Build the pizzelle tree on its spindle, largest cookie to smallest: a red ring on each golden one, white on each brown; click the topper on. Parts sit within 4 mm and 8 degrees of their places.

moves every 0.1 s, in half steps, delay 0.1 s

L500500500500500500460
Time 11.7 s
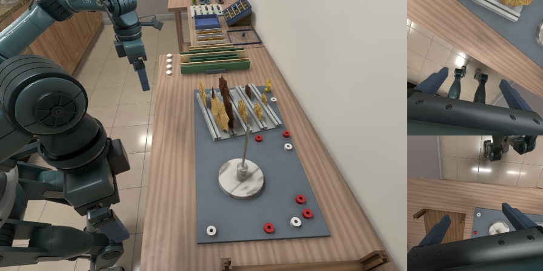C547 R461586293500600500461500592110e407544242 L449597400500600499540499408110e387553441

L503498497496498499460
L510492493490496496460
L520486486480494495460
L529480478473492493460
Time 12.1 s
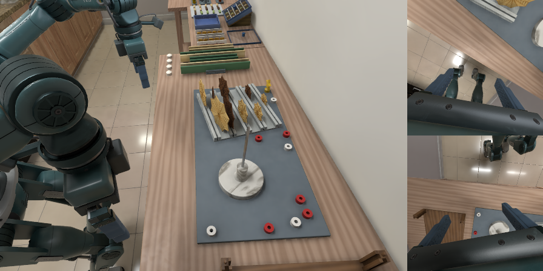C547 R461586293500600500461500592110e407544242 L451596399502600495541494409084e386553441

L535478475467488491460
L536474471464488488460
L536474474463488489463
L536474474463488489500
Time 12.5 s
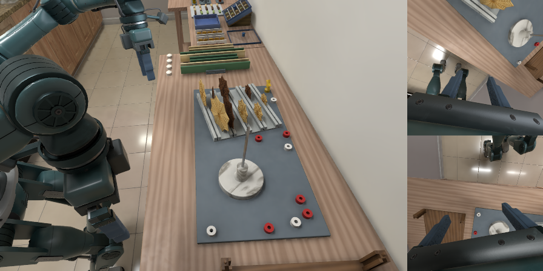C547 R461586293500600500461500592110e407544242 L458591394510595472547470417048e387556442

L536474474463486489500
L536472474463486489500
L535470475464488488500
L535470475464488488500
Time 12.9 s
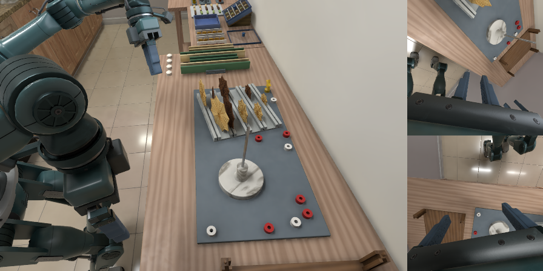C547 R461586293500600500461500592110e407544242 L465585389521584449551447433024e388561445

L536470477463486489500
L538470478463486489500
L538470484463486489500
L537470488463486489500
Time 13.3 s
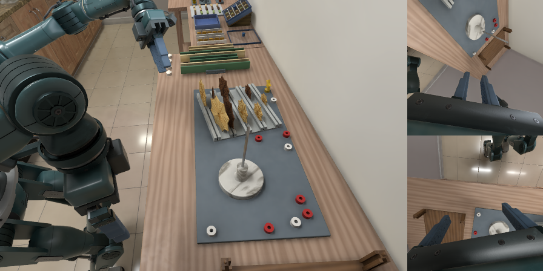C547 R461586293500600500461500592110e407544242 L474578384534563430552425458024e389567447

L537470497465484491500e497524511
L537472505466482492500
L538472515466480492500
L538474521466480492500
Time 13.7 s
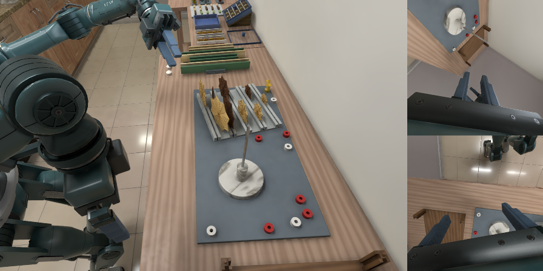C547 R461586293500600500461500592110e407544242 L481573384545545423551416481024e389571448

L539474529467478493500
L537474536469476495500
L535476545469476495500
L533480552469474498500
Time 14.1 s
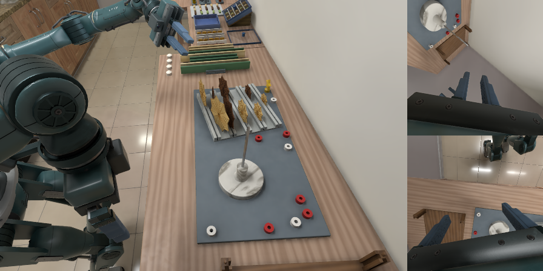C547 R461586293500600500461500592110e407544242 L489567391560524423547412509024e388577451

L533482558470474499500
L533480558470474499500
L533480560469472498500
L533484560470474499500
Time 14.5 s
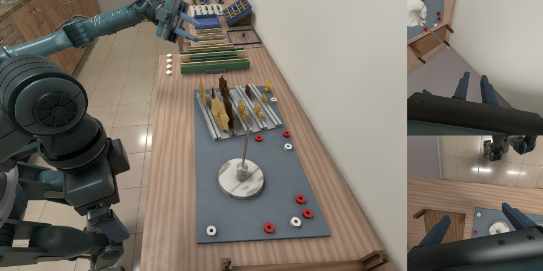C547 R461586293500600500461500592110e407544242 L496563403574507433542417537024e386582454

L533482560470474499500
L532482562470472499500
L531484563470472499500
L531486563470474499500
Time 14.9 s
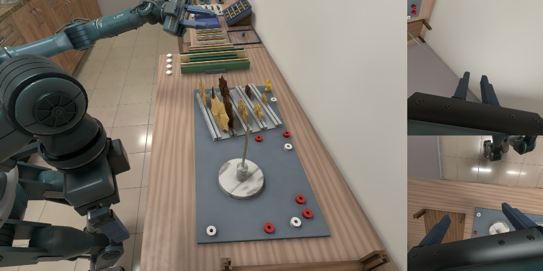C547 R461586293500600500461500592110e407544242 L503560416585493448532428561024e385585455

L529490565472474500500
L525494566472472500500
L519500569470472502500
L517510569472472503500
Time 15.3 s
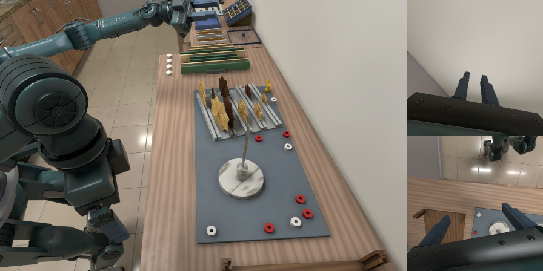C547 R461586293500600500461500592110e407544242 L508558430594485468518443580024e385585456

L512518571472472506500
L508524572473472507500
L502530575473472507500e487456507
L498538574473472510500e486462506
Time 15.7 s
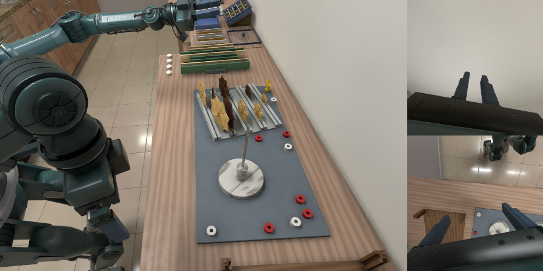C547 R461586293500600500461500592110e407544242 L510562444598484491502461592024e382578457

L494546572473472513500
L488552572473472513500
L484556571473472513500
L483560570475472514500
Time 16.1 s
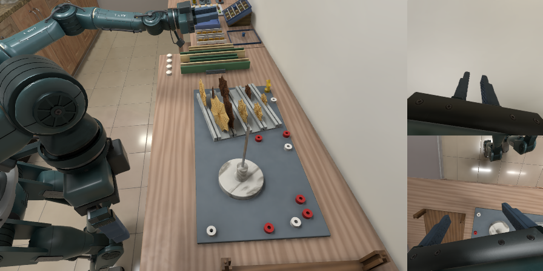C547 R461586293500600500461500592110e407544242 L508573462598494516483481597024e379570459

L483558567475472514500
L483558567475472514500
L481558568475472514500
L481560568475472514500
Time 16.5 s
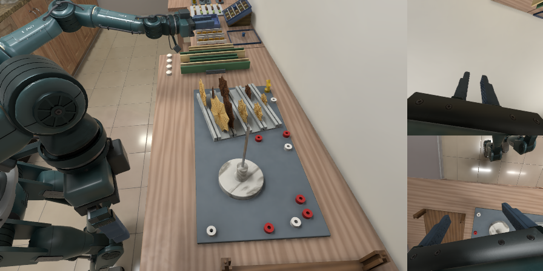C547 R461586293500600500461500592110e407544242 L504584475594507534467494594024e378568459

L480560564475474514500
L478558563473472513500
L475552554473472513500e503514500
L472550543473472513500e504516501
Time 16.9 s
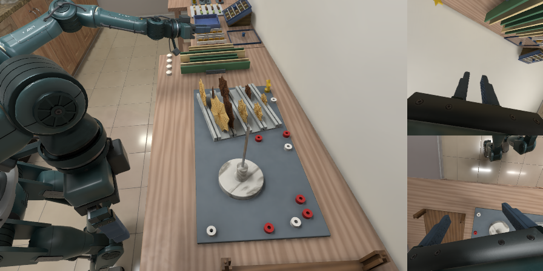C547 R461586293500600500461500592110e407544242 L500596488584523549449507586024e380568458

L468546530472472512500
L465538516472474512500
L460530501472474512500
L459524488473472510500
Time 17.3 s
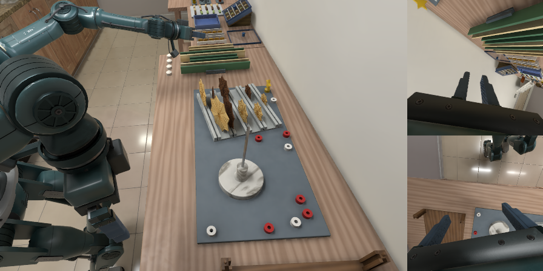C547 R461586293500600500461500592110e407544242 L493605493571541557432517571024e380570458

L456516474472472509500
L453510460472474509500
L451502447472474509500
L450496434472472509500
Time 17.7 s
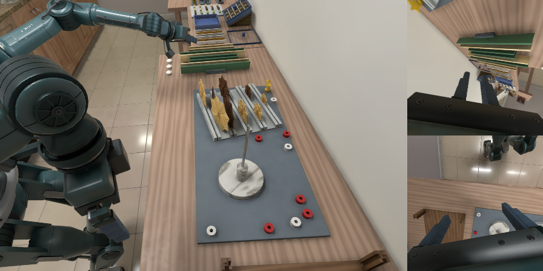C547 R461586293500600500461500592110e407544242 L483608487556557560419525552024e378567459

L448494427470472507500e497470492
L449492423472472506500
L448492422472472506500
L449492423470472507500
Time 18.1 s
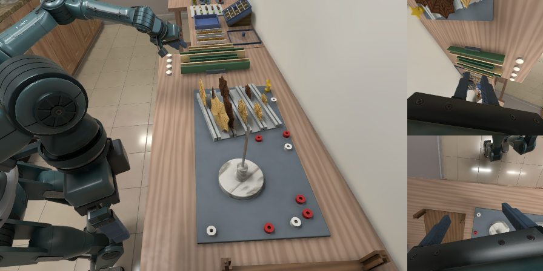C547 R461586293500600500461500592110e407544242 L472607472541571557409529529024e377561458

L449490423470472507500
L451490421470472507500e500480489
L451490421472472506500e500480489
L451490421472472506500e500484492
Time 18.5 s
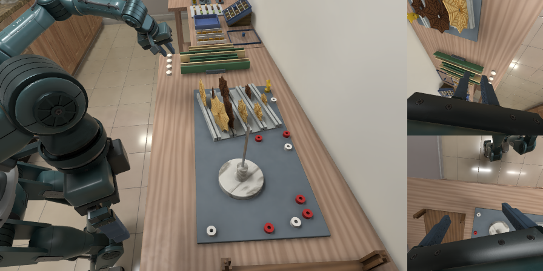C547 R461586293500600500461500592110e407544242 L461605456527584548404528504024e376557456

L449490420470472507500e500488494
L449488420470472507500e497480492
L451488419470472507500e494480492
L449490414470472507500
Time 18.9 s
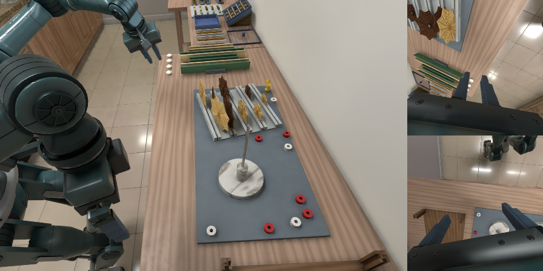C547 R461586293500600500461500592110e407544242 L449602437513594531405521476024e376553454

L448488416470474507500
L448488416472474506500
L448486416472472506500e494492500
L449486414472472506500e493490499
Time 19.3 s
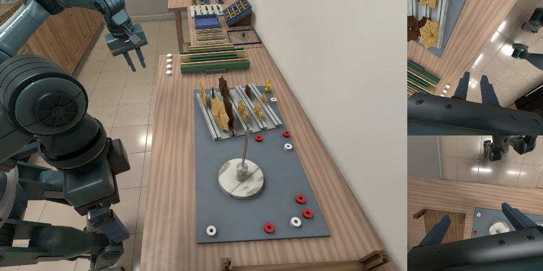C547 R461586293500600500461500592110e407544242 L440600421505599516410512457024e375552454

L458488426475478506500e494492500
L468492444482484504500
L481494468489490503500
hold
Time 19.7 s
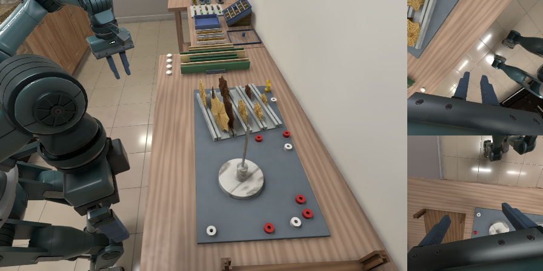C547 R461586293500600500461500592110e407544242 L431598407500600501418501443024e374550454

L499500499
hold
R500500500500500500460
R501508499504502501460
R503520494509506503460
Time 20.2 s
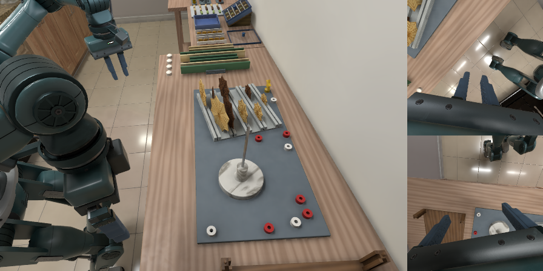C547 R461586293500600500461500592107e407544242 L431597406500600500418500443024e374550454

R506540489516512504460
R508558486523518505460
R511572486528522508460
R511578489530522509464
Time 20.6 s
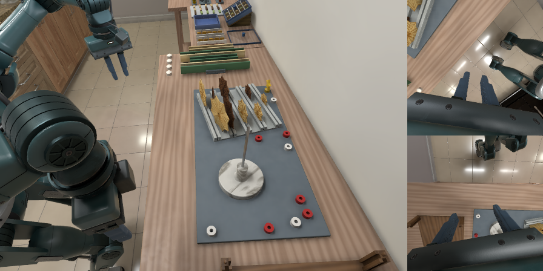C547 R462595291498599513471487595066e407557235 L431597406500600500418500443024e374550454

R508582497530522512500
R506582506530522512500
R502584518530520512500
R499584533531518514500
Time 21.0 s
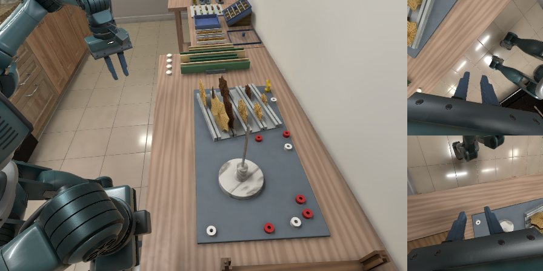C547 R464610290494594533487467593035e407573229 L431597406500600500418500443024e374550454

R495584548531518517500
R492582560531516517500
R492568565530516518500
R495546565526520519500
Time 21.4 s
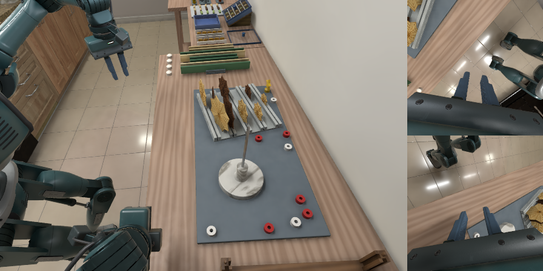C547 R463630301489582557505443582035e407597229 L431597406500600500418500443024e374550454

R504516554520524522500
R512490539514528522500
R517472525510530521500
R520462517506532523500
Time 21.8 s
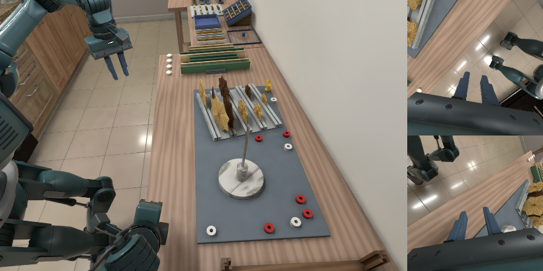C547 R464633310488572568525436572035e408602231 L431597406500600500418500443024e374550454

R523456511503532523500
R526452508503532523500
R524450507503532523500
R523450505502532521500
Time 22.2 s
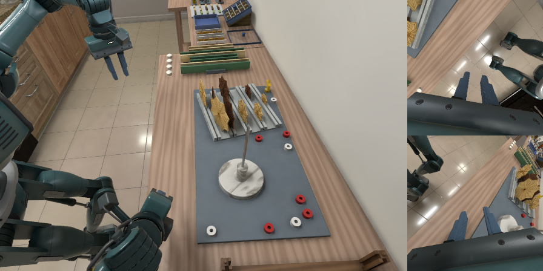C547 R468624313493568573551439561035e411602232 L431597406500600500418500443024e374550454

R523450505500532523500
R524452504500532523500
R524452504502532521500
R523452503502532521500
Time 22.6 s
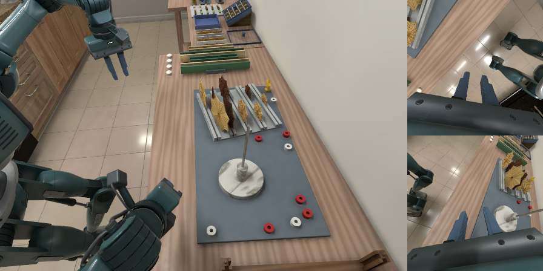C547 R473614314500566575573449546035e414601234 L431597406500600500418500443024e374550454

R523452505502532524500
R523452505502532524500
R524454504500532523500
R523452503502532521500
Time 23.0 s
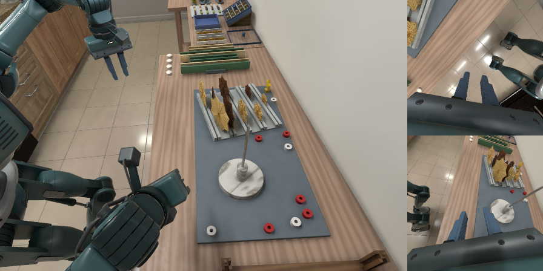C547 R478604315506566575589462526035e418600237 L431597406500600500418500443024e374550454

R524450504502534521500
R524452504500534523500
R524450504500532523500
R524450504502532521500
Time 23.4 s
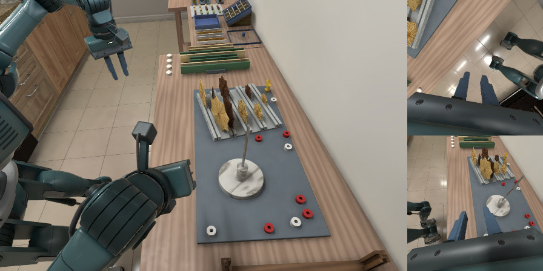C547 R483594315513567573597477503035e424599241 L431597406500600500418500443024e374550454

R524450504502532521500
R524450504502532521500
R520456503502526518500
R514468503502520513500
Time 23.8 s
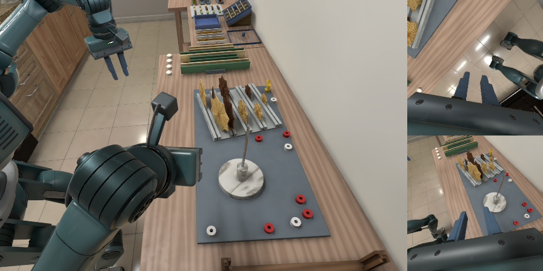C547 R488583316519568570598493480035e431596247 L431597406500600500418500443024e374550454

R510480501500512508500
hold
hold
hold
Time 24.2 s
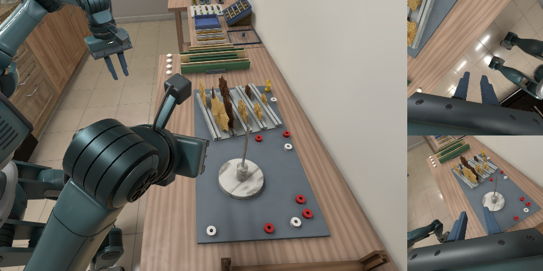C547 R490578316521570569596500471035e434593251 L431597406500600500418500443024e374550454

hold
B501501499
B505505495
R500500500 B511511489
B517517483
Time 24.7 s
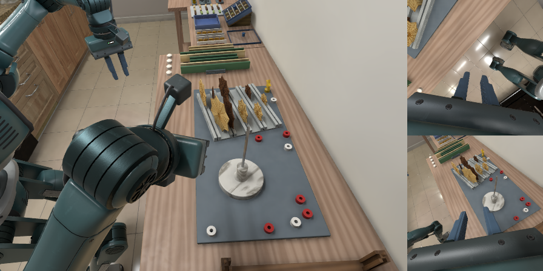C547 R490578316521569569595500470035e434593251 L431597407500600500418500443024e374550455

B522522478
B526526473
B530530469
B533533466
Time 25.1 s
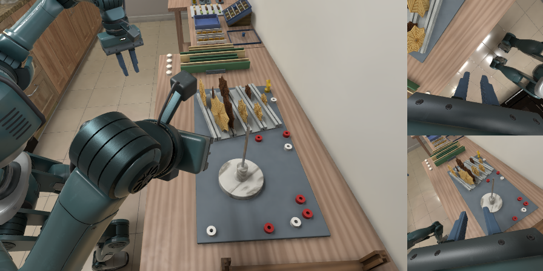C547 R493578318525569567593500465035e432593257 L440597412500600500414500448024e386550464

B535535464
B537536463
B537536463
B537536463
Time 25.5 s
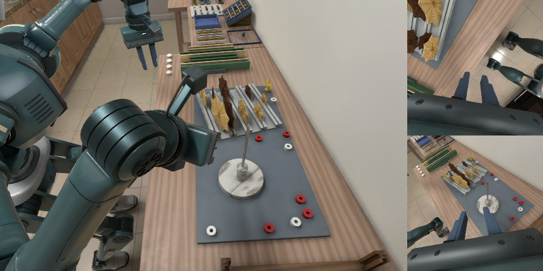C547 R497578321532569564589500455035e431593266 L454597420500600500410500457024e406550477

B536534464
B534533465
L501500499 B531530468
B527527473
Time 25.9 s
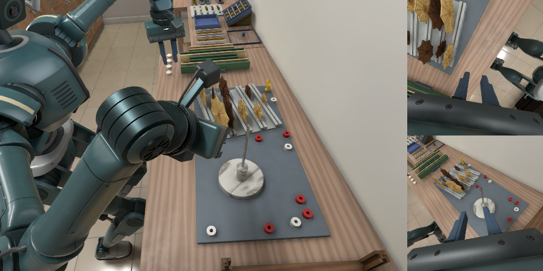C547 R502578324539570560584500446035e430593276 L470597427500600500406500467024e428550488

B522522477
B517518482
B512512487
B507507493
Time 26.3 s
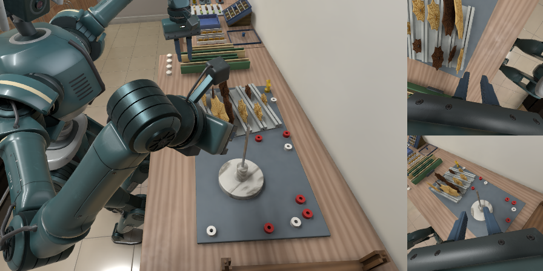C547 R506578325543570557580500440035e431593283 L481598430500600500403500474024e443550494

hold
hold
hold
hold
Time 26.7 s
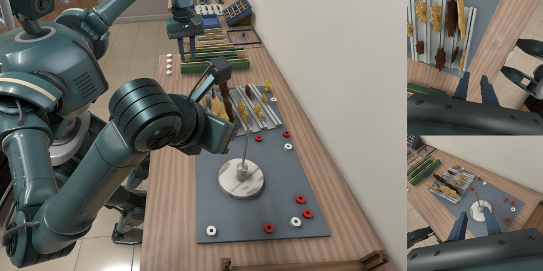C547 R506578325544570557579500439035e431593284 L483597431500600500403500475024e446550495

hold
Le496492499
Le489478494
Le483466492
Le480462489
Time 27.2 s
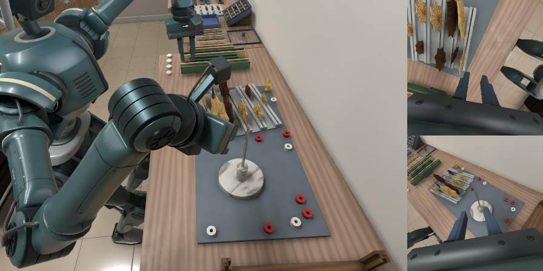C547 R506578325544570557579500439035e431593284 L483597431500600500403500475024e445548495

hold
hold
hold
R510514501500506500500 L514508488494498497500
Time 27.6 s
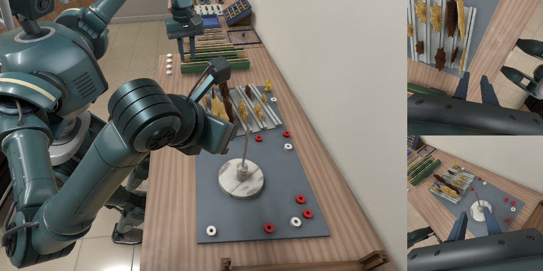C547 R506578325544570557579500439035e431593284 L483597430500600500403500475024e442543494

R523530500500512500500 L529516473487494496500
R540554499500520500500 L547528457479490493500e520518488
R551570502500526500500 L561536445473488490500e524526487
R558582501500532500500 L568544441467486488500e527536490
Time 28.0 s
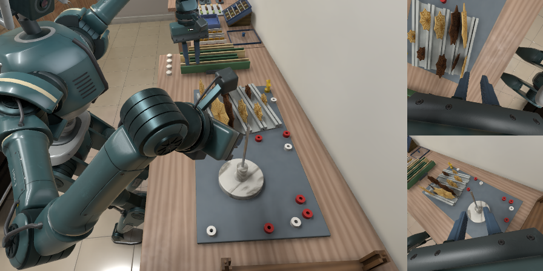C547 R511584325548570553574500433035e430595283 L488601425503600492404501471024e445546492

R561586501500532500500 L567546443464484488500
R561586501501530499500 L559542448466484489500
R561586501501530499500 L549540455470486488500
R561586501500528500500 L532540470479490490500
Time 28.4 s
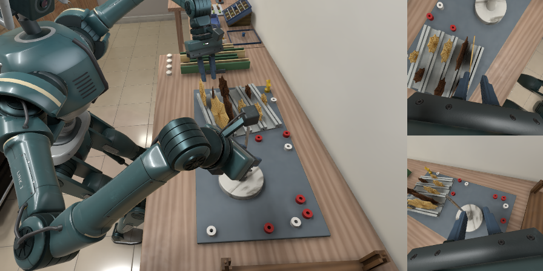C547 R524602325559570541557500418035e429602284 L502610414513594470408500461024e450554491

R561586501500526500500 L515538484486494495500
R561586501499524499500 L506524494
R562588499499522499500 L501510499
R561586498500520500500
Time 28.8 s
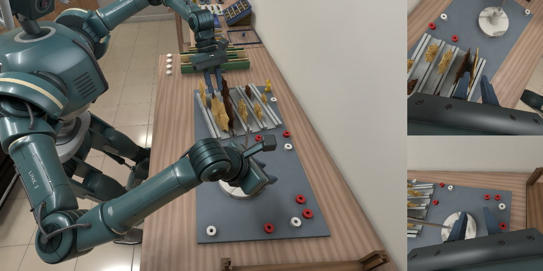C547 R536620325566570529541500409035e433608289 L506617409519590460410500456024e452560492

R561584498500518500500
R559582499500516500500
R555574501500512500500
R545558502499508499500
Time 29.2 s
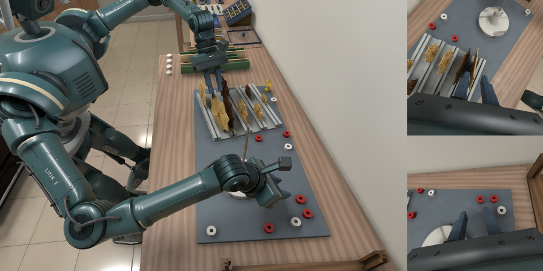C547 R549638325569570521528500404035e440614297 L506618409519590460410500456024e452560492

R533538504
R517518503500502500500
hold
hold
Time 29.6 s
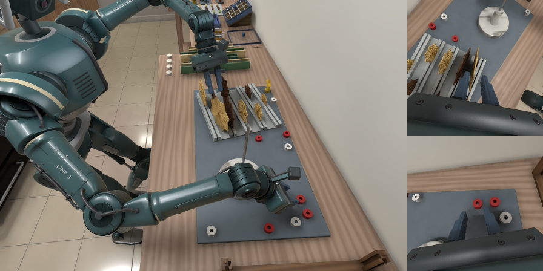C547 R556647325570570518525500403035e445617304 L506617409519590460410500456024e452560492

hold
hold
R513502501 L501512501
R528504502 L501524501
R540514508 L501536501500498500500e504508499
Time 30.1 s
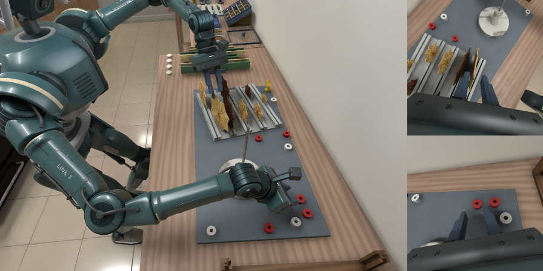C547 R557648325570570517524500403035e445617305 L506618409519590460410500456024e453560492

R540524508 L501540501e504508499
R534526508 L500540500e504512499
R527524507 L500532500e504514499
R514514505 L499518499e503508500
